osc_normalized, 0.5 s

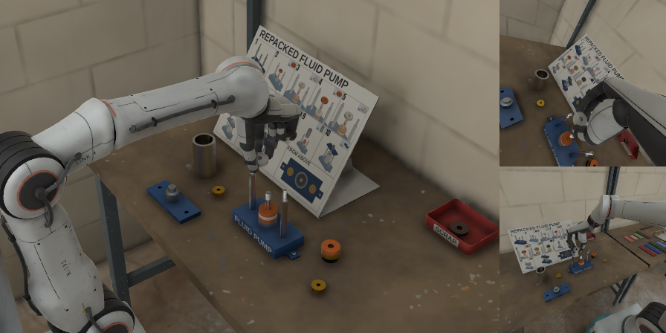R 504 172 191, 3 3 -100, 79 61 4, 30, tips 22 40 177, 33 91 178, 8 92 178, -14 61 79, -31 60 72. Base. Camera -153 -884 1104, 41 68 -60, 86 -52 0

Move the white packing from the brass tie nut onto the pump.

[0.030, -0.159, -0.309, 0.004, 0.001, 0.041, 0.77, 0.000, 0.000, 0.000, 0.000, 0.000, 0.000, 0.000, 0.000, 0.000, 0.000, 0.000, 0.000, 0.000, 0.000, 0.000, 0.000, 0.000, 0.000]
